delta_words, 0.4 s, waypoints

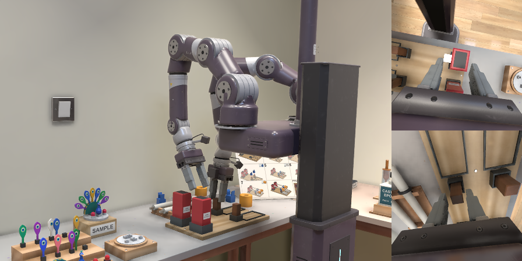R 92 429 1673, -10 99 -7, 69 2 -72, 38. L 19 340 1496, 34 87 -35, -71 0 -70, 53. Base. Camera 509, 0 10 99, 100 -2 0

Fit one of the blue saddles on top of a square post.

R right 17 up 80 away 57 tipaway 1 cw 20 tipright 2 L away 1 tipnear 1 tipleft 1 B500500500
